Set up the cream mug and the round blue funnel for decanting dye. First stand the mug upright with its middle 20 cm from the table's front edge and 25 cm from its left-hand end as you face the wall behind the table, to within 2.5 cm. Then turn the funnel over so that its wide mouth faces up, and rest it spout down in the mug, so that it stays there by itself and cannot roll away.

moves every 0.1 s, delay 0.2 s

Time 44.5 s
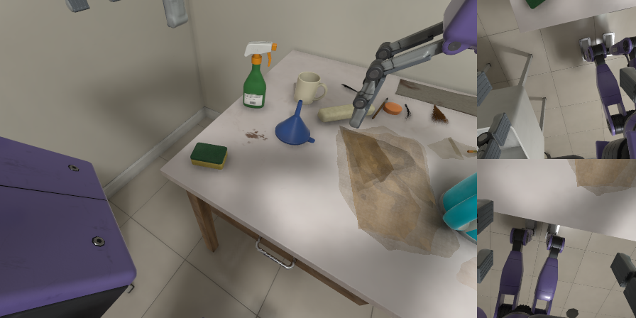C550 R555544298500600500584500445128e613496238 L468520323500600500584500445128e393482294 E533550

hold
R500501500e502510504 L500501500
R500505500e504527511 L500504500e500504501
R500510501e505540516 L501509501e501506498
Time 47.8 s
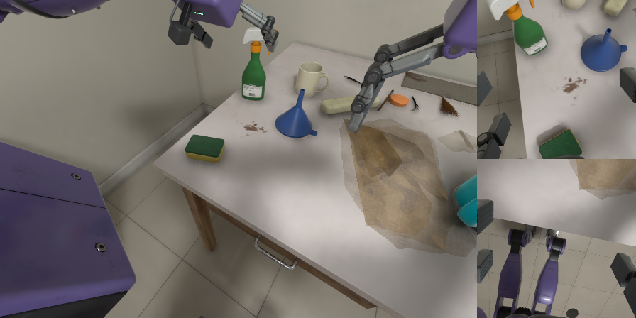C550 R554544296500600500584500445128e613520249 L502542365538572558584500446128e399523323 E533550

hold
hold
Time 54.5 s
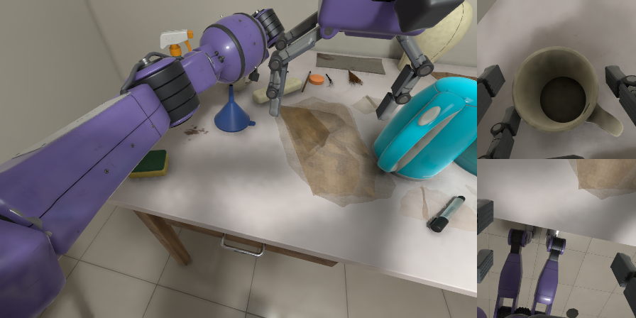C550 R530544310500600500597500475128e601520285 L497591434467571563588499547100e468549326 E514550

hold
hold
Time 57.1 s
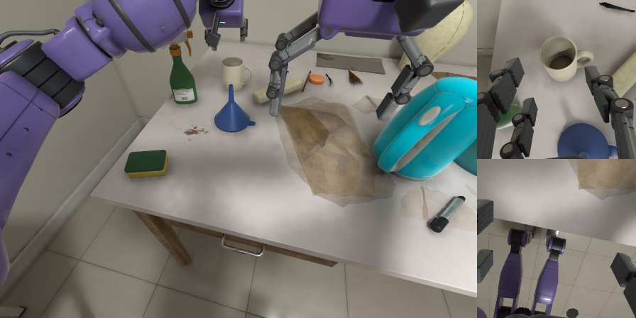C550 R530544310500600500597500475128e601520285 L492554407504570571600500494066e422542324 E514550

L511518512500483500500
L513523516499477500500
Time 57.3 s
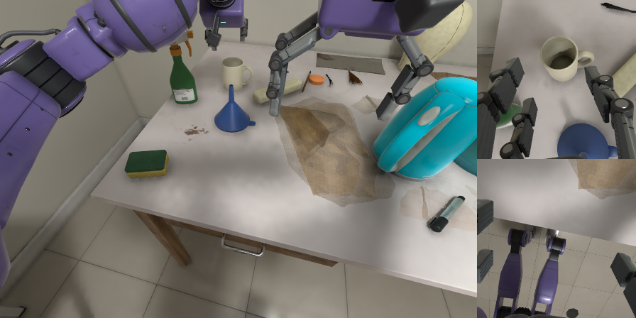C550 R530544310500600500597500475128e601520285 L493555408501570571600500499066e426543325 E514550

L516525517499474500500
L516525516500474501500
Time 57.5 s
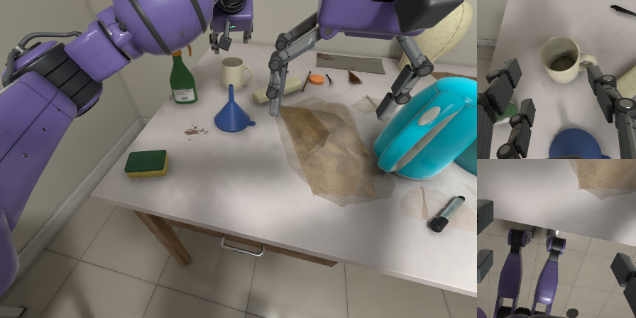C550 R530544310500600500597500475128e601520285 L495560411491571570599499514086e436544327 E514550

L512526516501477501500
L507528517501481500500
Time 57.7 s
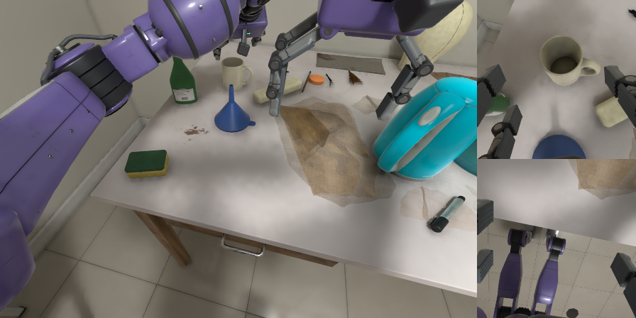C550 R530544310500600500597500475128e601520285 L499565415477571566594500533106e450545328 E514550

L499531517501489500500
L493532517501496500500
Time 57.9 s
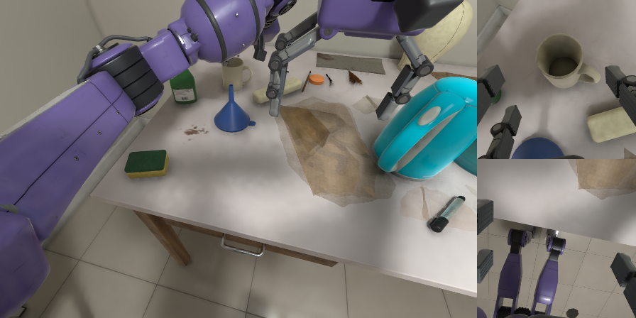C550 R530544310500600500597500475128e601520285 L501571419466571562588500548106e461545328 E514550

L491526514
L494518510500500500500
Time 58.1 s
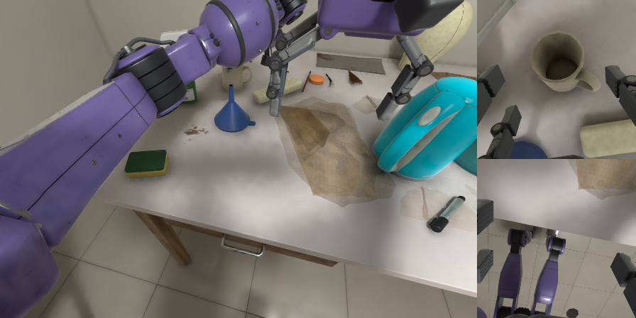C550 R530544310500600500597500475128e601520285 L500578422462571559584500554106e465546327 E514550

L497510505
L499503501
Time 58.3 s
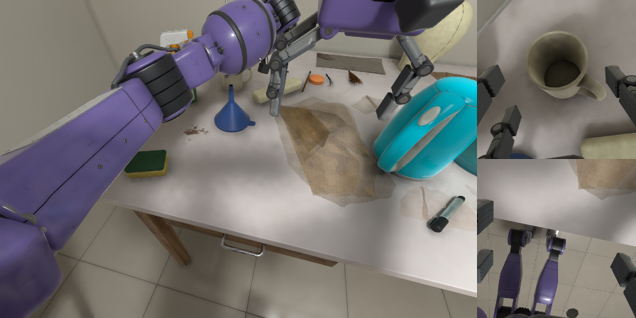C550 R530544310500600500597500475128e601520285 L499583425462571559584500555106e466547327 E514550

hold
hold
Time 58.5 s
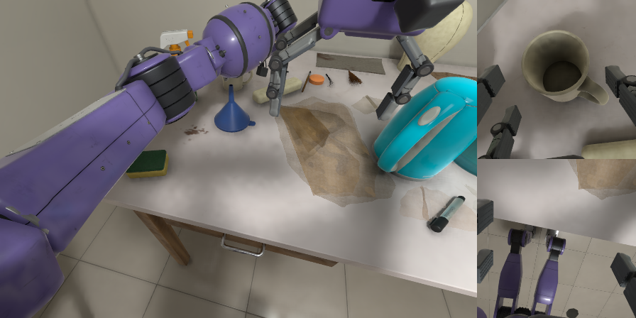C550 R530544310500600500597500475128e601520285 L498584426461571559584500555106e466548327 E514550

L497505505
L494510511
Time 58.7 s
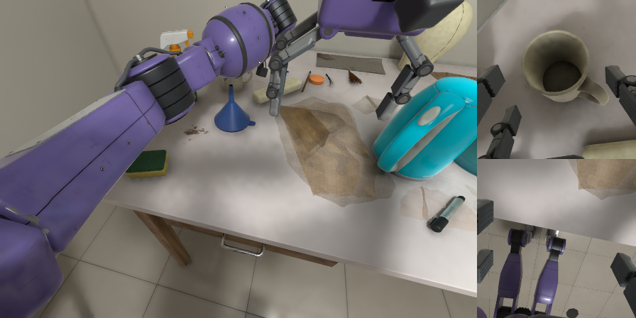C550 R530544310500600500597500475128e601520285 L498584426461571559584500555106e466548327 E514550

L491515516
L491517517
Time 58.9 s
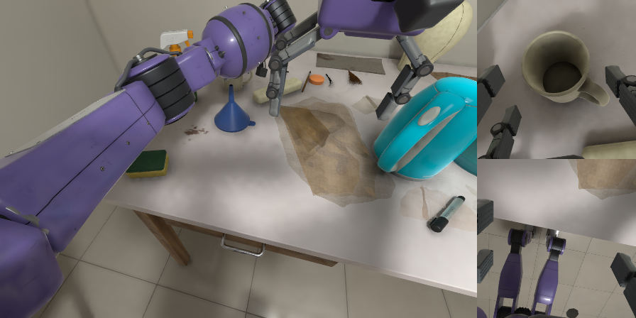C550 R530544310500600500597500475128e601520285 L497586427461571559584500555106e467548327 E514550

L492514514
L495509509
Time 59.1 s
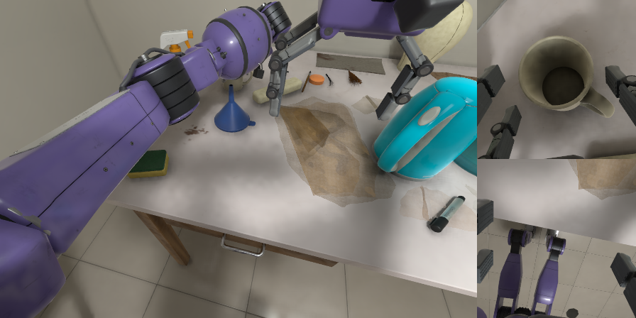C550 R530544310500600500597500475128e601520285 L495589431461571559584500555106e471547326 E514550

L498504504
L500501501
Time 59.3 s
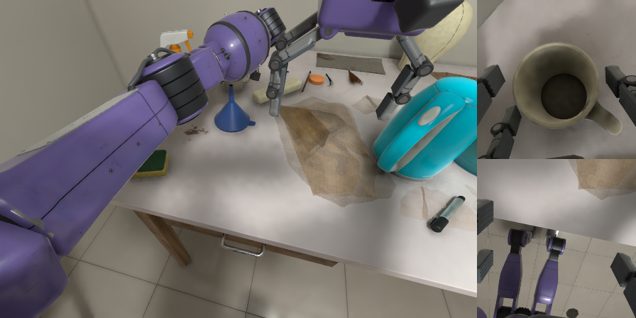C550 R530544310500600500597500475128e601520285 L494592434461571559584500555106e474547325 E514550

hold
L500500500500500500460
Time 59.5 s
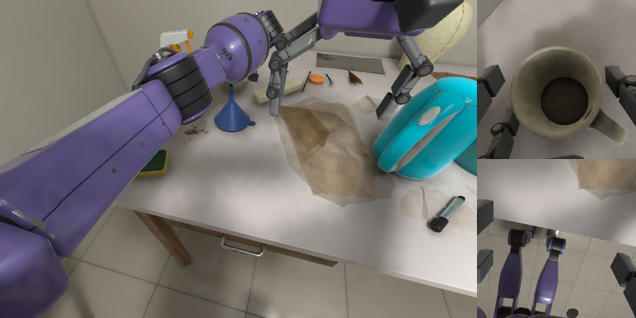C550 R530544310500600500597500475128e601520285 L493593434462571559584500555106e474547325 E514550

hold
hold
hold
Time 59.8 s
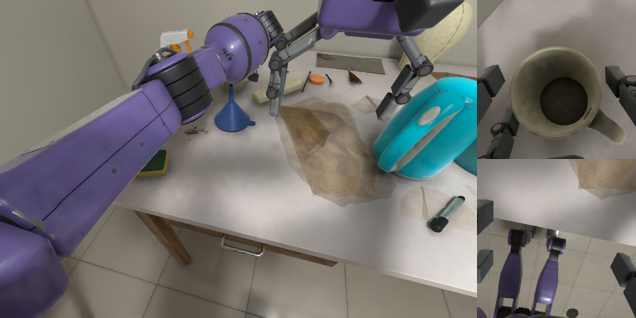C550 R530544310500600500597500475128e601520285 L493593434462571559584500555106e474547325 E514550

hold
hold
